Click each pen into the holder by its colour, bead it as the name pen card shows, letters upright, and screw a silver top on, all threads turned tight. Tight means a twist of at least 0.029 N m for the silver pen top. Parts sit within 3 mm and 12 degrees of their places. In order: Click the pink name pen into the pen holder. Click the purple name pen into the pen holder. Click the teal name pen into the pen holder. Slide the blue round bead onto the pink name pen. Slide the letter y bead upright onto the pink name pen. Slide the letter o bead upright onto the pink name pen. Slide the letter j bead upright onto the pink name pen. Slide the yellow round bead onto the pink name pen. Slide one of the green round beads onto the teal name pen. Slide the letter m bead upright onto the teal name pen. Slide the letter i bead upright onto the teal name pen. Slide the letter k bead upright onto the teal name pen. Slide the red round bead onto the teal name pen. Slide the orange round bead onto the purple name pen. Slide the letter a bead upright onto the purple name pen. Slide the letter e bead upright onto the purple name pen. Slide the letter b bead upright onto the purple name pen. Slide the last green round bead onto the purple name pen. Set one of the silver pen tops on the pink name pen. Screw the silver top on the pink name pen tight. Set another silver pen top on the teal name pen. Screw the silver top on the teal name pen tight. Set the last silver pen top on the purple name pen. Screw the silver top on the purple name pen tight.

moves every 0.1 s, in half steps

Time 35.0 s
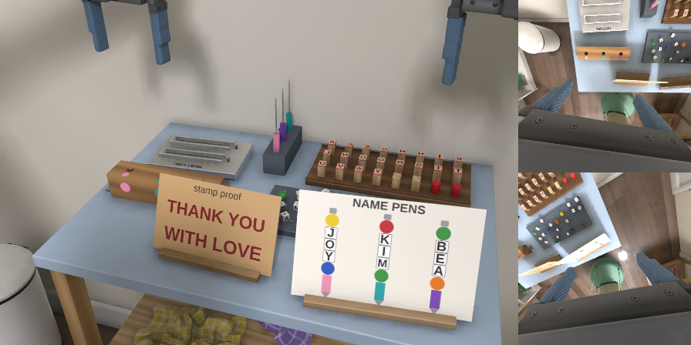C532 R562560375500600500584500446110e614526261 L450567433500600500584500446110e331530396

R501498496 L501496497500500500460
R509498490 L506500500500496500460
R523498480 L516506505500490500460
R545498464 L530514513500480500460
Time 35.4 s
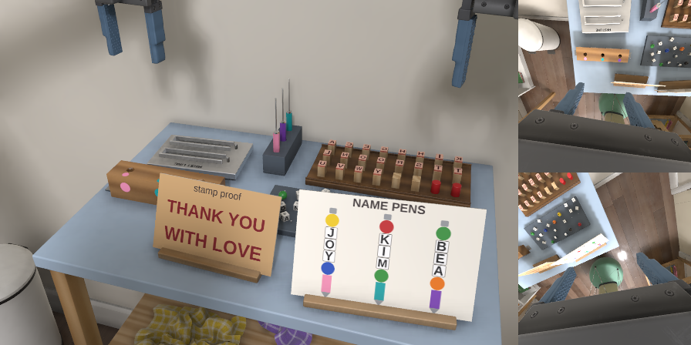C532 R564560373500600500584500446110e615526259 L452568434500600500586500449072e332530397

R566498446e524520445 L546520523500470500460
R577498436e525522437 L553524526500464500473
R581496433e524526435 L556528528502462499500
R564496447e517524452 L555530530502462499500
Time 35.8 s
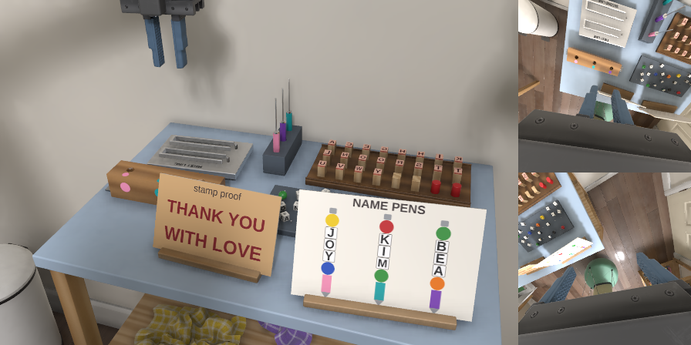C532 R580561361500600500584500446110e621531243 L463574440500600500596500473027e343527401

R544496462e511518469 L553528531500462500500
R523496480e504508488 L553528531500464500500
R508496491e501506504 L553528531502462499500
Re501504510 L552528529502462499500
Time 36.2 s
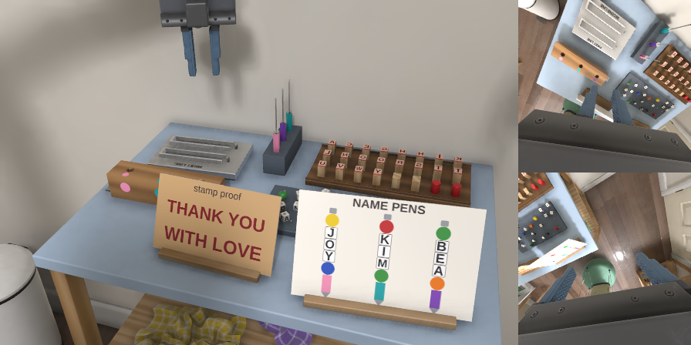C532 R587560355500600500584500446110e622533237 L476582449500600500600500506027e355525405

L554528530502462499500
L554526528502464499500
L554528528500464500500e577502516
L555528530500462500500e581502515
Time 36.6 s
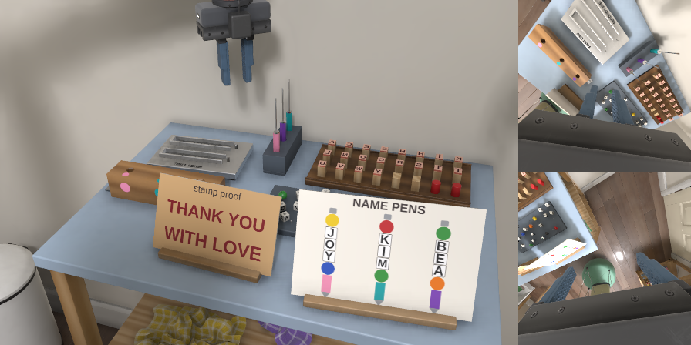C532 R587560355500600500584500446110e622533237 L489589456499600499594501534027e369524408

L553528531502462499500e579508515
L553530531502462499500e579514515
L553528531501462497500e581516515
L544522525501468497500
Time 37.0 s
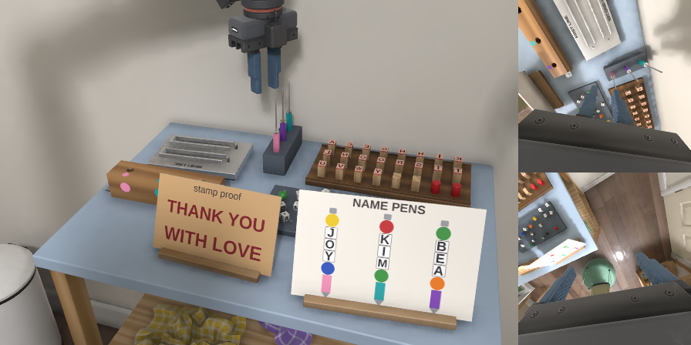C532 R587560355500600500584500446110e622533237 L499595462500600500583501556027e384525410

L531514517502478499500
L515506508500488500500
L503500501
hold
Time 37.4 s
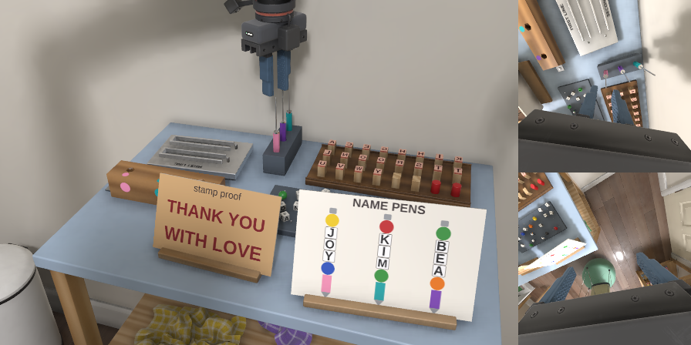C532 R587560355500600500584500446110e622533237 L504597465500600499576501565027e389526411

hold
hold
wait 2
R495496497 L497496499
L495494497
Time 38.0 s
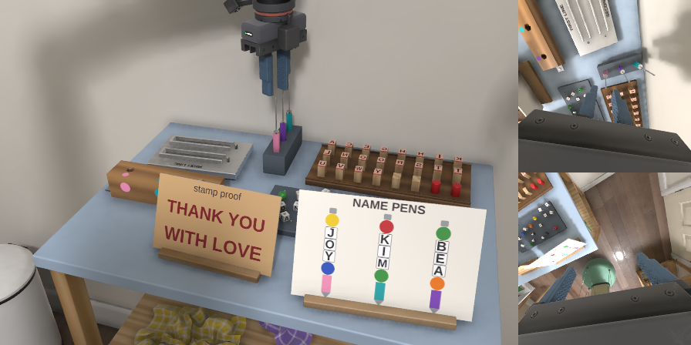C532 R587560355500600500584500446110e622533237 L504597465500600500576500565027e389526411

hold
hold
hold
L500510500
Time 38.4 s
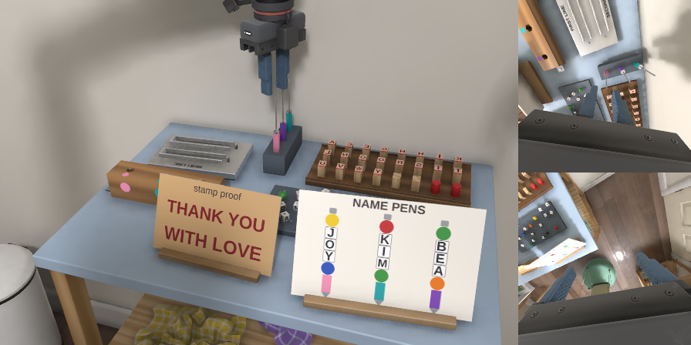C532 R587560355500600500584500446110e622533237 L504597465500600500576500565027e389526411

L503524501
L501546502
L500564500502502499500
R497496499 L498576501e524538515
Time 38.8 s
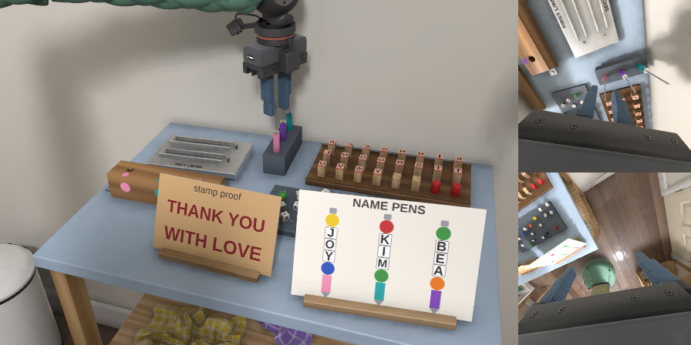C532 R587560355500600500584500446110e622533237 L504607465500600500576500565027e390530413

L497572499500500500500e525534513
L499550496
L497530499
L497512499
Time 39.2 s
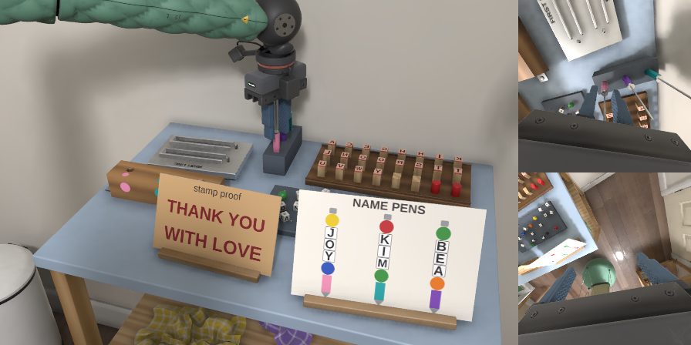C532 R587560355500600500584500446110e622533237 L504620465500600500576500565027e391535414

hold
hold
L497496499500500500474
hold
hold
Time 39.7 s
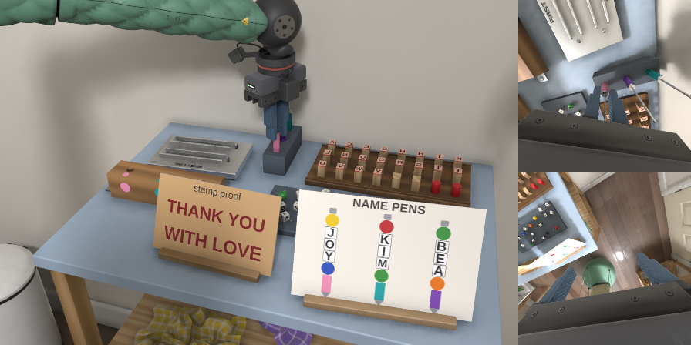C532 R587560355500600500584500446110e622533237 L504620465500600500576500565011e391535415

hold
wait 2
L499494498
L499478498
L496458499
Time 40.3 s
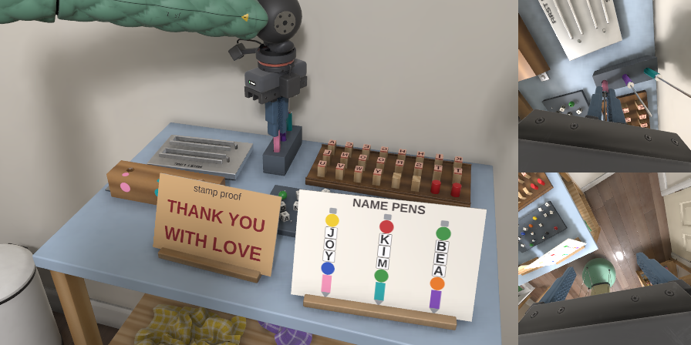C532 R587560355500600500584500446110e622533237 L504618465500600500576500565010e391534414

L482434496
R497496499 L463420491e480474490
L431442483
L404476478
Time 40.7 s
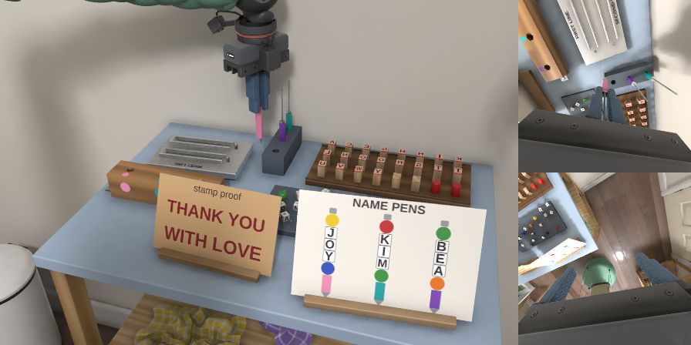C532 R587560355500600500584500446110e622533237 L493605463500600500576500565010e381528411

L391494478
L389496478e403528493
L391496478e403542493
L390498474
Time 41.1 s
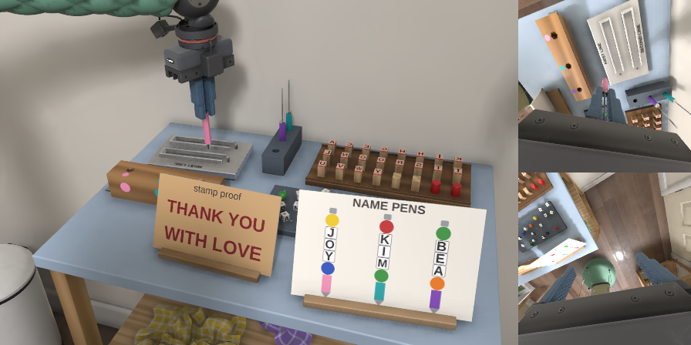C532 R586560355500600500584500446110e622533237 L470605458500600500576500565010e356533408

L394496475498502501500
L392494475
L394494475e414526470
L399494477
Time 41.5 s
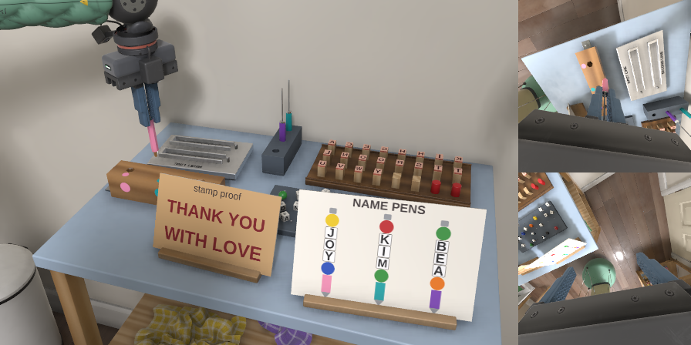C532 R586560355500600500584500446110e622533237 L446604452500600500577500564010e333540401

L424496481e443540481
L451498487e466540493
L477496493501500502500e492520501
Le504508505
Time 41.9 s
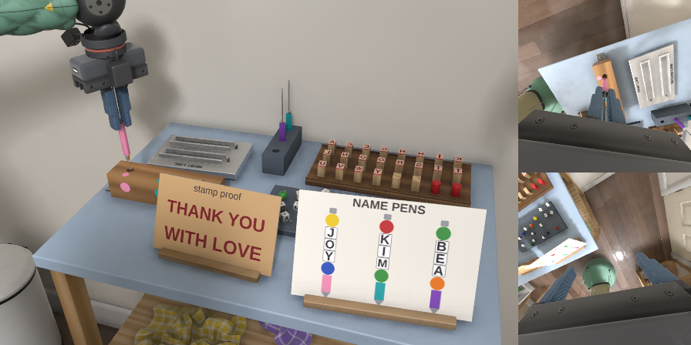C532 R586560356500600500584500446110e622533237 L437604450500600500577500564010e322547396

hold
hold
hold
hold
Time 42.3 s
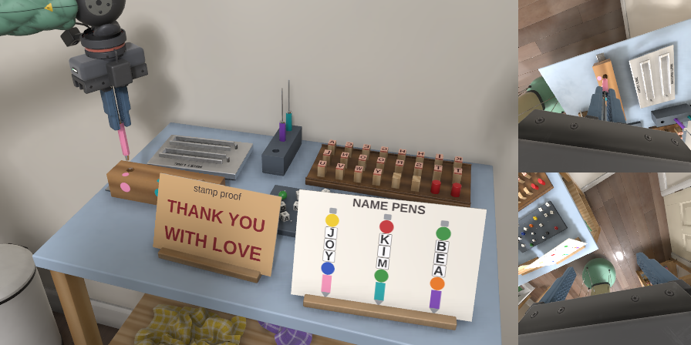C532 R586560355500600500584500446110e622533237 L436604450500600500577500564010e321547396

L503496497
hold
hold
hold
hold
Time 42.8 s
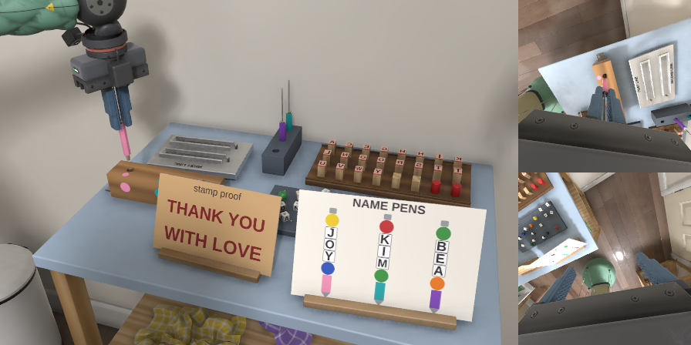C532 R586560355500600500584500446110e622533237 L437604450500600500577500564010e322547397

L501510497
L501524497
L501530496
L501528496
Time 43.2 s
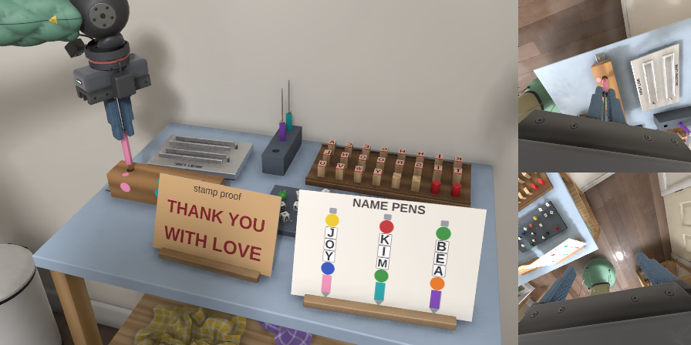C532 R586560356500600500584500446110e622533237 L437610450500600500577500564010e322549397

L501524497
L501516497e513498508
L501518496e513500508
L501526497e511506509
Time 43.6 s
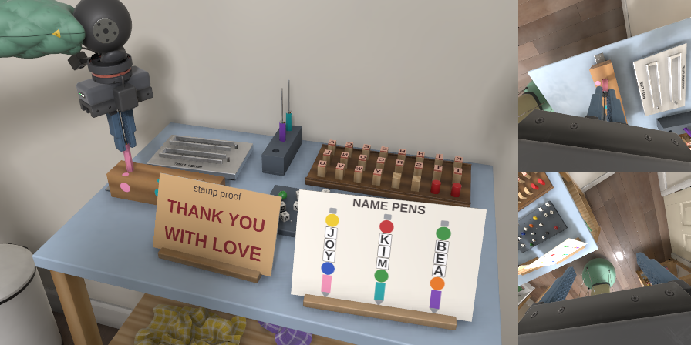C532 R586560355500600500584500446110e622533237 L437615450500600500577500564010e322550397

L499528498e511506509
L499522498
L501518496
L501516496
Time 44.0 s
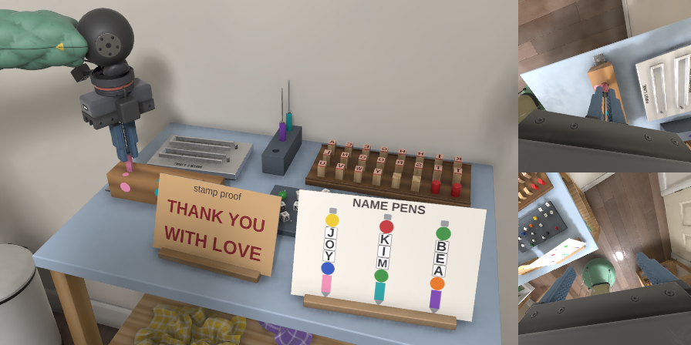C532 R586560356500600500584500446110e622533237 L437620450500600500577500564010e322551398

L501520496
L499528498
L499528498
hold
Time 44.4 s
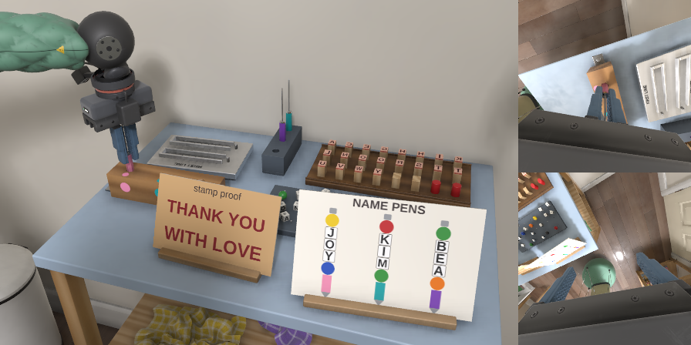C532 R586560355500600500584500446110e622533237 L437621450500600501577500564010e322552398

hold
hold
L499506496
L499494496
L499492496
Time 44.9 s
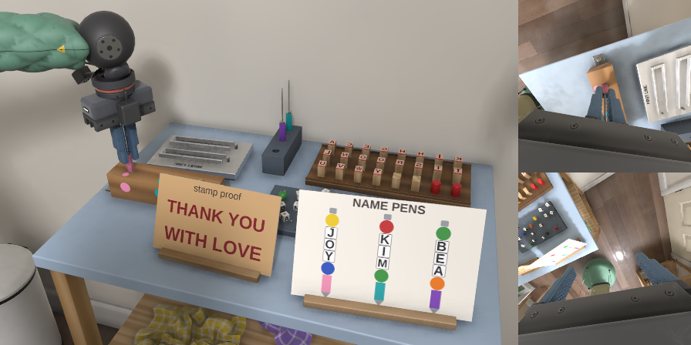C532 R586560356500600500584500446110e622533238 L437621450500600500577500564010e322552398

hold
hold
hold
L501490497500500500516
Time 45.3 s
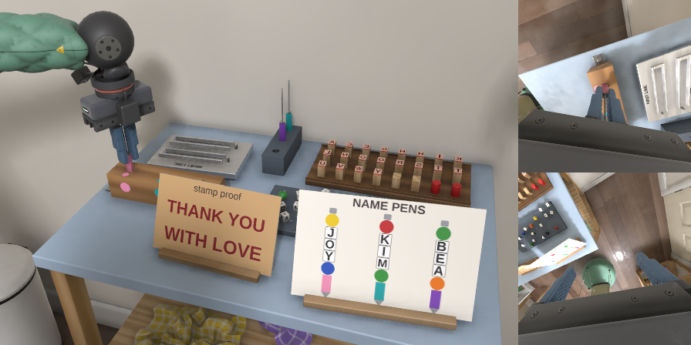C532 R586560355500600500584500446110e622533237 L437621450500600500577500564010e322552398

hold
hold
hold
L499496498
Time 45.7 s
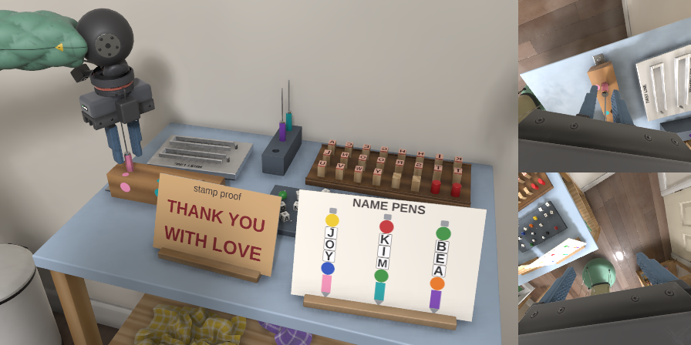C532 R586560355500600500584500446110e622533237 L437620450500600500577500564026e322552398

L499482498
L501460497e514482504
L503430497e513474502
L506404498e518468502
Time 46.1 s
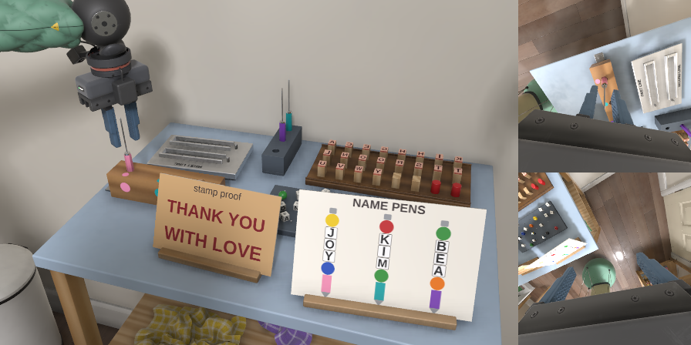C532 R586560356500600500584500446110e622533237 L437609450500600500577500564026e322549397

L513396502e530462507
L528404507e542460513
L557434519e570458527
L584470529e596462539
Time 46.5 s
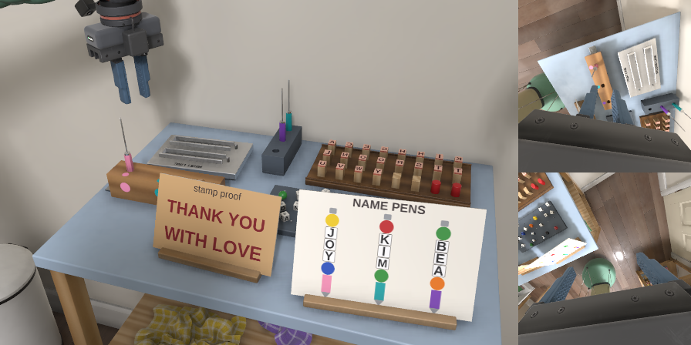C532 R586560355500600500584500446110e622533237 L447592454500600500577500564026e329541399

L598490532e607468542
L601496531e613476540
L599496530e613480536
L597498531502498499500
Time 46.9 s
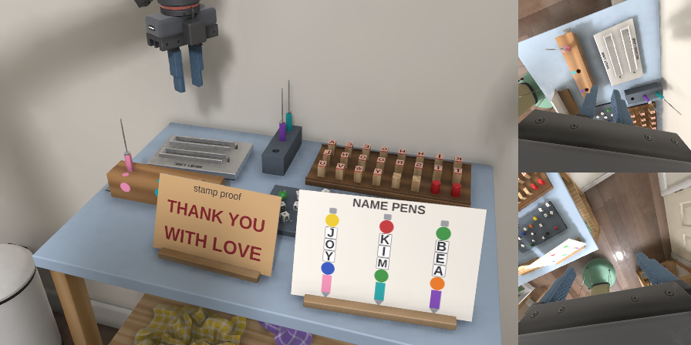C532 R586560356500600500584500446110e622533237 L466592461499600500577501564026e351534407

L597496531
L598498533
L600498534e624500524
L600500534e627502518
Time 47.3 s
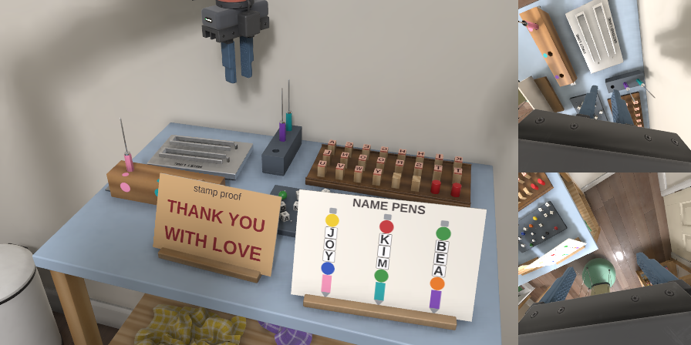C532 R586560355500600500584500446110e622533237 L491592470499600500576501565026e374532412

L598504532e625510515
L588510529
L560518520
L529524511502498499500
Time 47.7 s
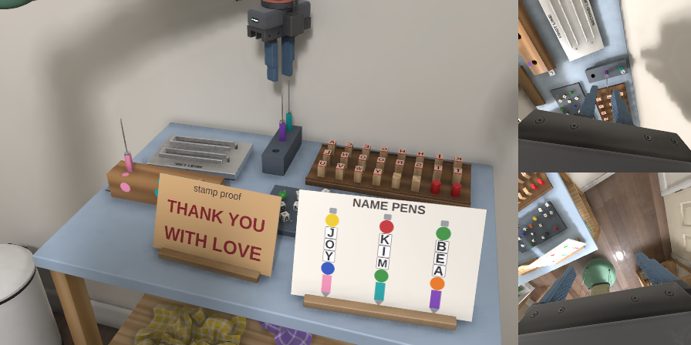C532 R587560355500600500584500446110e622533237 L507596475499600500576501565026e394534414

L508516506
hold
L496496499499500498500
hold
